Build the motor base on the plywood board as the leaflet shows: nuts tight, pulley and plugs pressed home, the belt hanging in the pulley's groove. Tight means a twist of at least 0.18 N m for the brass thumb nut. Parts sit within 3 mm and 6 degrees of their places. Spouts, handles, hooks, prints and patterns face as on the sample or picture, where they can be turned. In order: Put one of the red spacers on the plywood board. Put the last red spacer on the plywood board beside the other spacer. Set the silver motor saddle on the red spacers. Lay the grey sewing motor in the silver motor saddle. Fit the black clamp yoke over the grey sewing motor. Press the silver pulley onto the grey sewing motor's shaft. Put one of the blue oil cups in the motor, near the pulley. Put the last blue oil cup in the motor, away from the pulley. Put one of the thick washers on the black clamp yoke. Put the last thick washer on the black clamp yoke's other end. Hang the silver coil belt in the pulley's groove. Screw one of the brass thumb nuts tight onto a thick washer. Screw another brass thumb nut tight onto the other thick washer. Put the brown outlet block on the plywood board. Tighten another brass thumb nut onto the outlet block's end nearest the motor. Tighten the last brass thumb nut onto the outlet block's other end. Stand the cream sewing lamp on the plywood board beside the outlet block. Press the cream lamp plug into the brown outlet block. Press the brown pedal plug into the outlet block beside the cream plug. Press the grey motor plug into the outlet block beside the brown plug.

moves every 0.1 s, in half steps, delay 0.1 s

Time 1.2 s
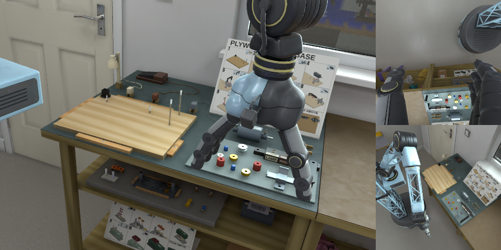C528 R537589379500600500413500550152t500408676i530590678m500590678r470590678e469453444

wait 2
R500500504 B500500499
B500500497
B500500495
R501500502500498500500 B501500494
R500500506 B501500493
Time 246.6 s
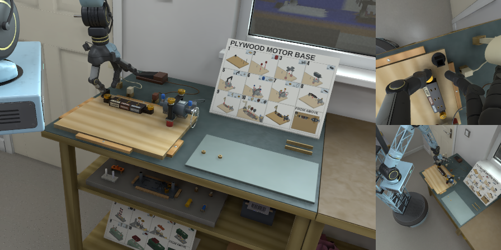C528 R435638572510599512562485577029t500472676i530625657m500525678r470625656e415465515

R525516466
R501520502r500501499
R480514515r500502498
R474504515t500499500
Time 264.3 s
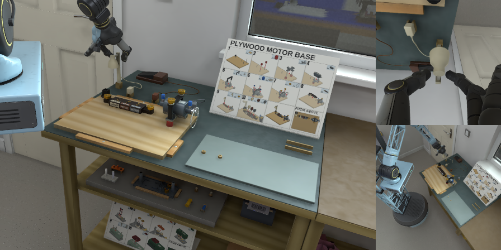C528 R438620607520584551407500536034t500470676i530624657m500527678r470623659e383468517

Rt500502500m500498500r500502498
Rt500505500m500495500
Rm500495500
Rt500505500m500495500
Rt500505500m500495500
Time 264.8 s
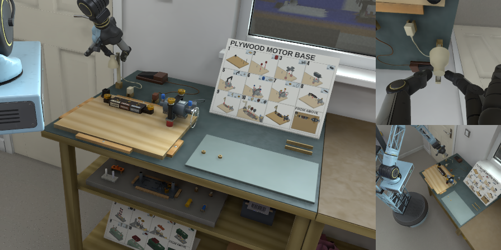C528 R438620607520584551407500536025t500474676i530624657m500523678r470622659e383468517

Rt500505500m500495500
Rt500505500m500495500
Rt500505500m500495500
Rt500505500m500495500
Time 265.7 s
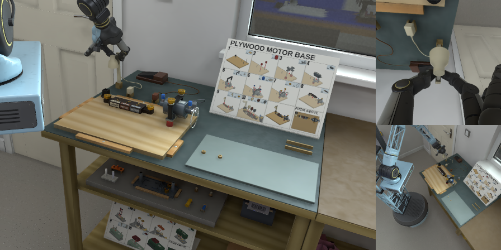C528 R438620607520584551407500536008t500483676i530624658m500514678r470622660e383468517

R499496498t500527485i500492506m500459474r500493506
R499486498t500528485i500492506m500458474r500494504
R499474498t500527486i500492506r500495503
R501460497i500492505r500495503
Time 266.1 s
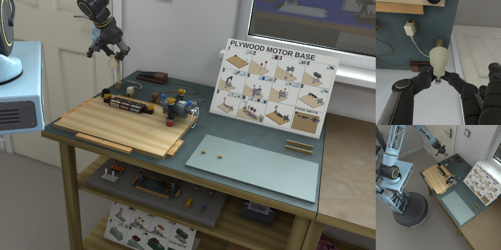C528 R438619607519584551406500535005t500485675i530614665m500513677r470612667e383467517

R501456497i500492505r500493504
R502460499i500492505r500492504
R500470500i500492505r500493504
R500484500i500493504r500494503
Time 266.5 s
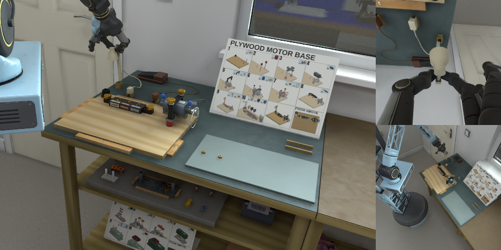C528 R438611607520584551406500535005t500485675i530605671m500513677r470604672e390460511

Ri500496502r500494503
hold
hold
R497486486i500498500r500498501
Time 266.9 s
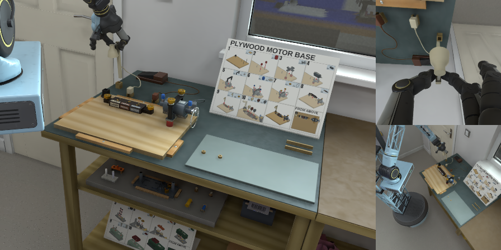C528 R438609607520584551406500535005t500485675i530599675m500513677r470597676e392458510

R492474469
R488476442497500503500i500497501
R485488420496500506500
R486498411494498507500e482470462
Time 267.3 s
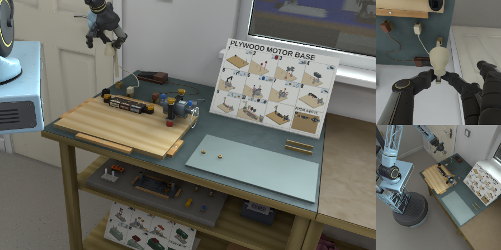C528 R436605598518585550407499536005t500485675i530596676m500513677r470595676e391454504

R482502412494498507500e486474465
R487502430495498504500e500478472
R495502450e505484481
R497502475496500501500e507492491
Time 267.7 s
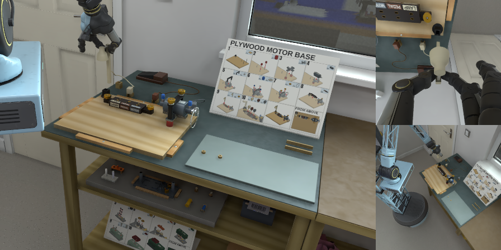C528 R433605582514587548406497534005t500485675i530595676m500513677r470595676e387448497

Re507498497
hold
hold
hold
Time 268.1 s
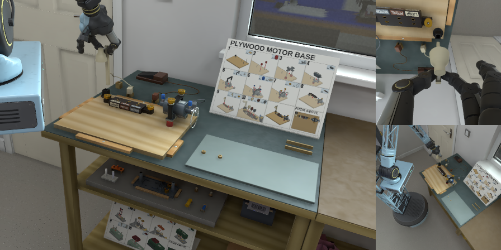C528 R432605580514587547406497534005t500485675i530595676m500513677r470595676e388447496

hold
R497504488498500501500
R494510481
R495512483498500501500
R496512491
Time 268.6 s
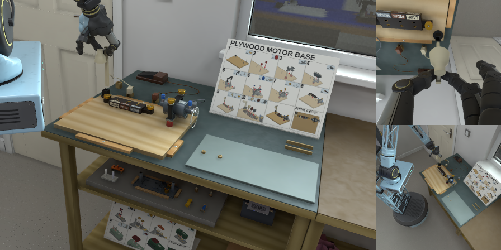C528 R432606578514588546406497534005t500485675i530595676m500513677r470595676e387447496

R499512496
R499512498
R499512498
R501512497
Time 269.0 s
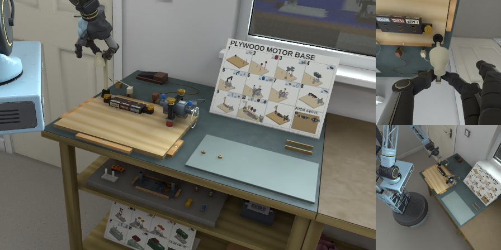C528 R431609577514588546406497534005t500485675i530595676m500513677r470595676e385449498

hold
R500502500
hold
hold
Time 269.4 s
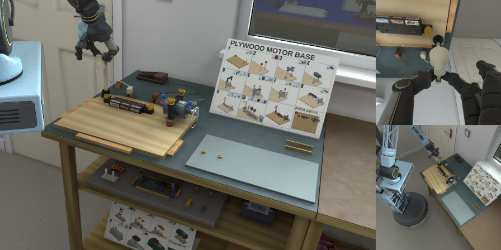C528 R431611577514588546406497534005t500485675i530595676m500513677r470595676e383451500

R499510498
R499520498
R500522500
R500516500
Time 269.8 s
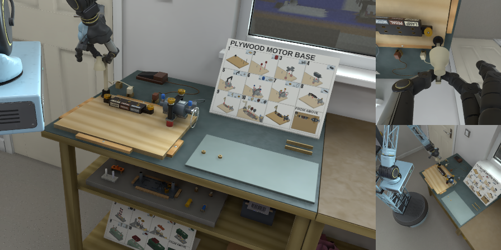C528 R431613576514588546406497534005t500485675i530595676m500513677r470595676e382453502

R502508499
hold
hold
Rt500521490m500467482
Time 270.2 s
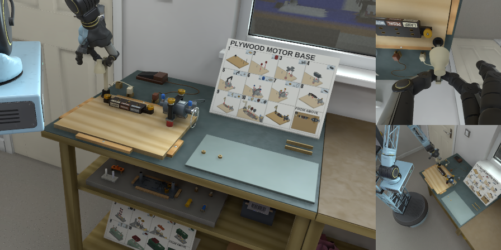C528 R431615577514588546406497534007t500484675i530595676m500514678r470595676e380455504

Rt500507497m500488495
Rt500499500m500499500
Rm500501500
Rt500499500
hold
Rt500497500m500502500
Rt500493500i500510495m500507500r500510495
Rt500487500i500517491m500513500r500517491
Rt500490500i500517490m500511500r500522486
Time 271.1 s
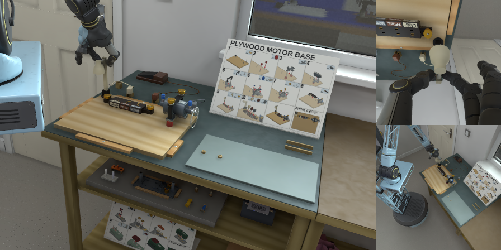C528 R431616577514588546406497534018t500478675i530600674m500519678r470601674e380455504

Ri500516489m500506500r500517487
Ri500514490r500510492
Ri500510492r500507494
Ri500506495r500505496
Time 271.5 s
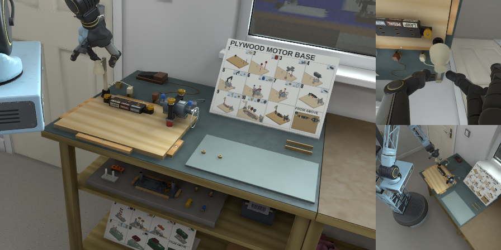C528 R431616577514588546406497534034t500470675i530621661m500527678r470620660e380455504

hold
hold
R499478498m500499500
R499456498t500503500i500498501m500494499r500498502
R501438497t500500501i500500499m500499500r500500499
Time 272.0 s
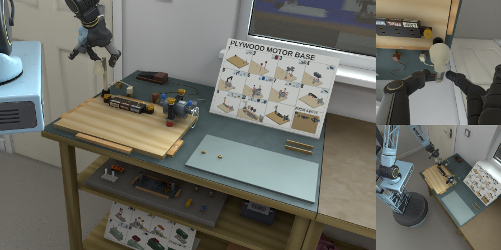C528 R431614577514588546406497534034t500470675i530624657m500527678r470625657e381453502

R502436499499504503500t500502500i500501500m500497499r500499500
R506454504499526503500t500500501i500502499m500502500r500501499
R512480508501550502500
R507498512501560502500m500502501
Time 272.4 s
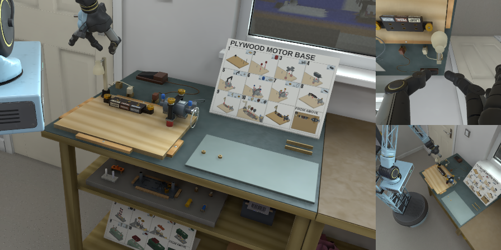C528 R433601577518588544411496546030t500471676i530625656m500525677r470624657e391443491

R508504514501564502500
R515502511501564502500
R513504510498564501500
R512504513498564501500
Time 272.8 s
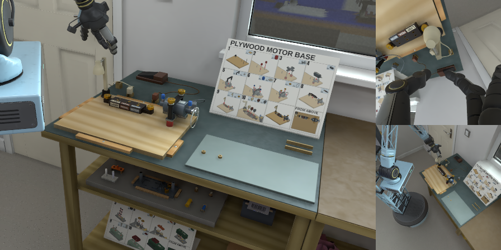C528 R435602579533588533438494578032t500471676i530625657m500526678r470625657e387446494

R514504514501562502500
R515502511501562502500
R515502511501562502500
R514504514501562502500
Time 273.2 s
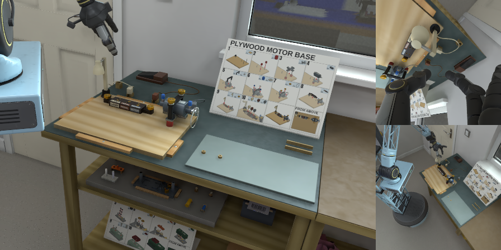C528 R438603581543589514481494598032t500471676i530625657m500526678r470625657e385452501

R516504513498564501500
R516502513498564501500
R516502513501562502500
R518504512503562501500
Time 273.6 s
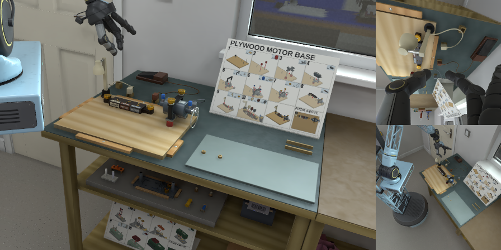C528 R441603583544589492529494596032t500471676i530625657m500526678r470625657e385460510

R520504511502562499500
R518504512502562499500
R518502512502562499500
R519502510503562501500
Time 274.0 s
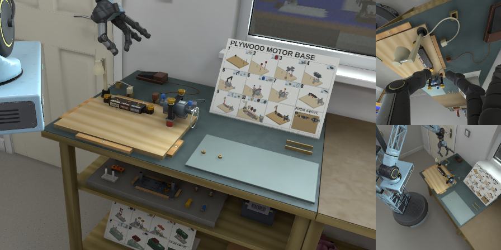C528 R445604586536590474569493572032t500471676i530625657m500526678r470625657e389469519

R519504510503562501500
R519504510503562501500
R521502509503564501500
R521502509503564501500
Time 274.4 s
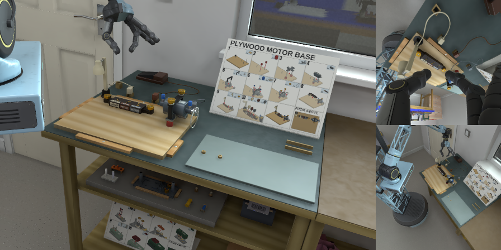C528 R449605588518590461596492527032t500471676i530625657m500526678r470625657e397480527

R519504510500558500500
R511502506500536500500
hold
hold
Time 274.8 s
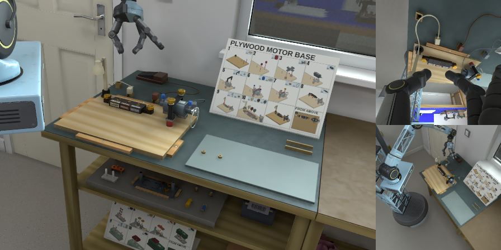C528 R452606590505590457599492493032t500471676i530625657m500526678r470625657e403484530

hold
hold
hold
R508510503502526499500
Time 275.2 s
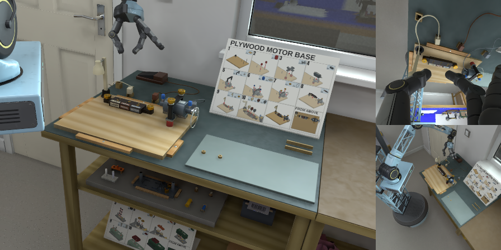C528 R452605590504590458599492493032t500471676i530625657m500526678r470625657e403484530

R516528507503550501500
R517562506501544502500
R510590503501526502500
R501602502
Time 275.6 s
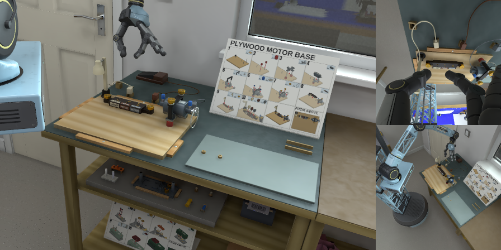C528 R454612591494591459594492468032t500471676i530625657m500526678r470625657e408490533

R502600499
R501580497502500499500
R499552498
R500524500
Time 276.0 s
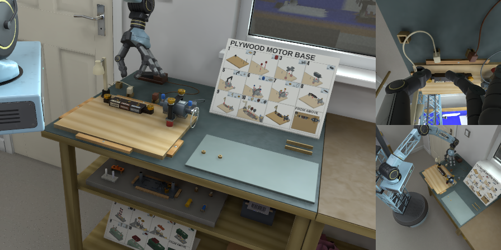C528 R454633591491591459593492464032t500471676i530625657m500526678r470625657e411503538

R500508500
hold
hold
hold
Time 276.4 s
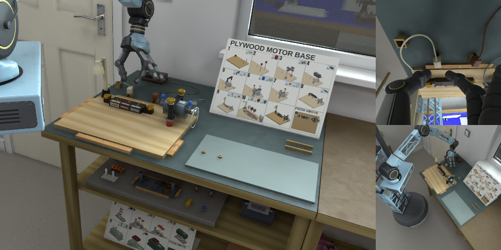C528 R454636591492591459593492464032t500471676i530625657m500526678r470625657e412504539

hold
R499508498500488500500
R499518496500478500500
R499528496500478500500
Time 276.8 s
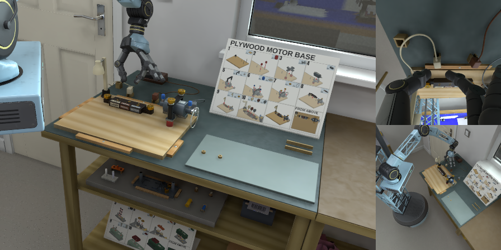C528 R454637591494591459595492469032t500471676i530625657m500526678r470625657e411504539

R499532498500486500500
R501530497499492498500e490522508
R499522498e491516506
Re497508503
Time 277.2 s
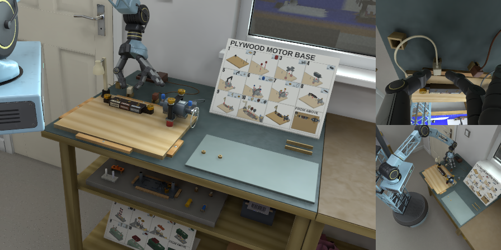C528 R454644590498591458597492479032t500471676i530625657m500526678r470625657e409509541

R502502499
hold
hold
Rt500503500m500498500
Rt500506500m500495500
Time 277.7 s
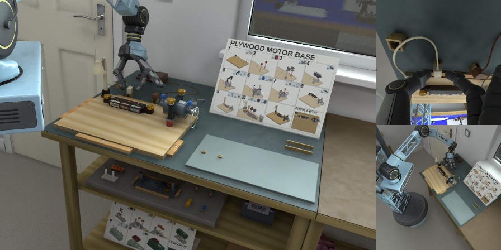C528 R454644590499591458597492478032t500471676i530625657m500526678r470625657e409509541

Rt500506500m500495500
Rt500506500m500495500
Rt500506500m500495500
Rt500506500m500495500
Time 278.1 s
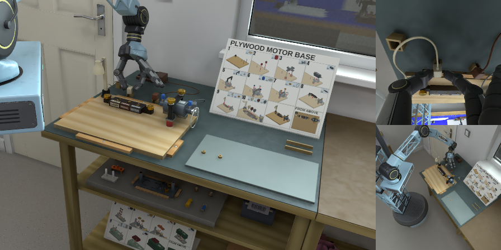C528 R454644590499591458597492478021t500477676i530625657m500521678r470625657e409509541

Rt500501500m500498500
Rt500511495i500498502m500483493r500497503
Rt500522489i500495505m500467483r500493506
Rt500530484i500491507m500457474r500493506
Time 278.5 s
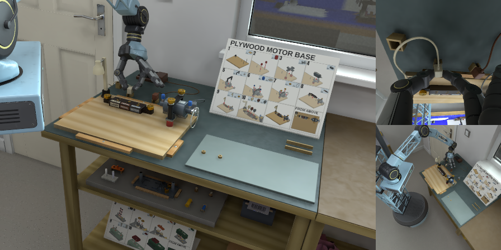C528 R454644590499591458597492478016t500480676i530624657m500519678r470624657e409509541

R500496500i500492507r500492506
R500480500t500528486i500492506m500457475r500492506
R500460500i500492506r500492506
R500440500i500492505r500492505
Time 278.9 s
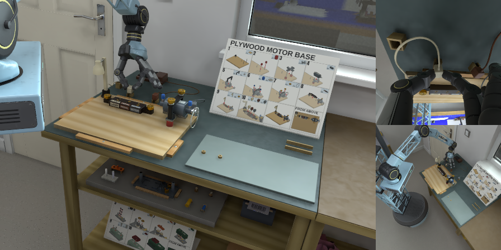C528 R454643590498591458597492478013t500482675i530615665m500518678r470615665e409508540

R500424496i500492505r500492505
R499408487500502500500i500494504r500493504
R497402475500504500500i500493504r500493504
R489418446498510501500e480420461
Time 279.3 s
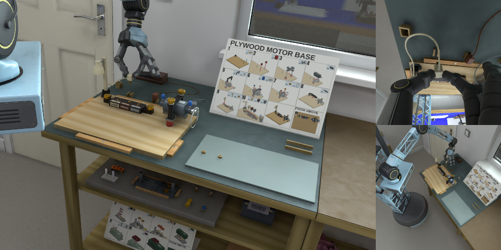C528 R454627589498591459597492478013t500482675i530605672m500518678r470605671e408497536

R485440420498514501500i500498501r500495502e476418456
R483456403498516501500i500498501r500496502e479420453
R483468399498516501500e483428453
R485506409498514501500r500496502e488458470
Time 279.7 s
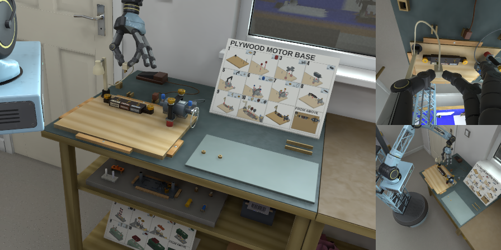C528 R451613574495591460595492469013t500482675i530601674m500518678r470598675e403479526

R489544429498512501500
R493578462
R497590488
R499578498
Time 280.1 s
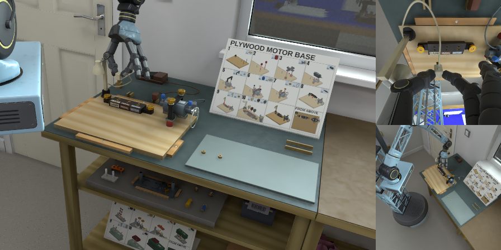C528 R448620559491591460592492461013t500482675i530600675m500518678r470595676e402475524

R500554500
R501526497502502499500
hold
hold
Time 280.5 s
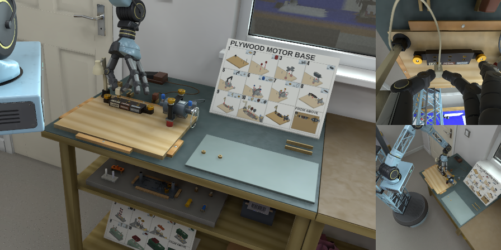C528 R448633559491591459592492461013t500482675i530600675m500518678r470595677e404483529

R500498500
R498500501499500498500
R493506505498500494500
R487512510499500492500
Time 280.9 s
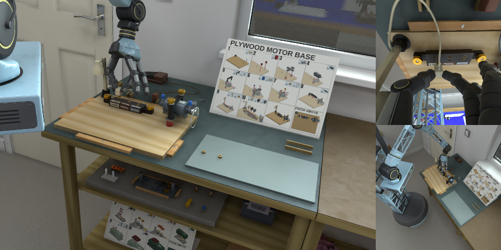C528 R448633559491591459591491460013t500482675i530600675m500518678r470595677e404483529

R489514509500500494500
R497512503
R502508499
hold
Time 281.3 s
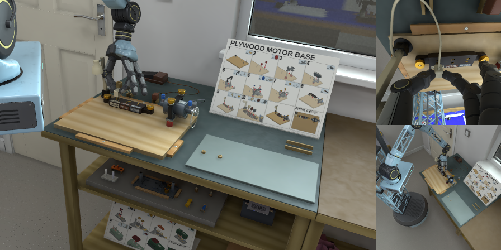C528 R446636561495591459591487460013t500482675i530600675m500518678r470595677e400486531

hold
hold
R500502500
R501500502498500501500
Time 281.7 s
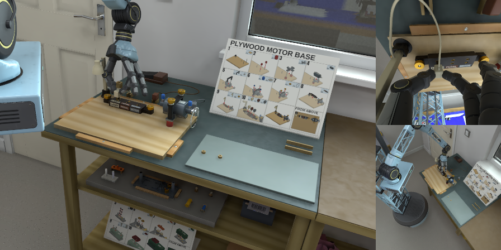C528 R446636561495591459591487460013t500482675i530600675m500518678r470595677e400486531

R501500504
R503500503
R501500504
hold
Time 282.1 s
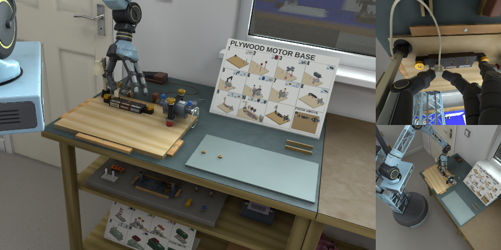C528 R447636561494590458591487461013t500482675i530600675m500518678r470595677e401487531

R501500502
R500502500
R499504498
R499504498
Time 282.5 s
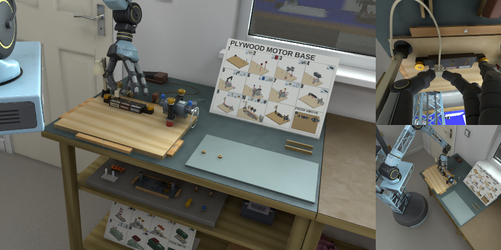C528 R447636562494591458591487461013t500482675i530600675m500518678r470595677e401487531

hold
hold
R499508498
R499514498
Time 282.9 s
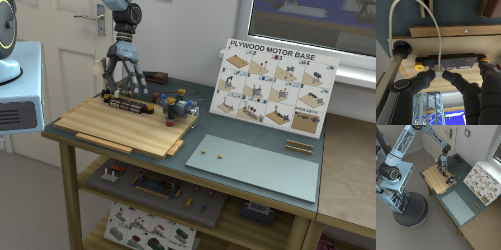C528 R447637562494591458591487461013t500482675i530600675m500518678r470595677e401488532

R502518499
R502518499
R499522498
R499522498
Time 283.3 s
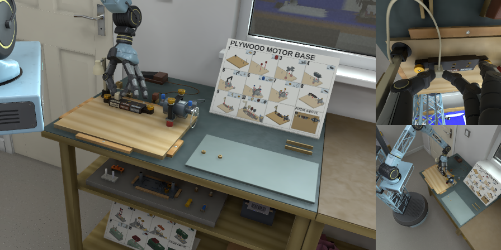C528 R447639561494591458591487461013t500482675i530600675m500518677r470595677e401489532

R502518499
R502516499
R502506499
R502496499
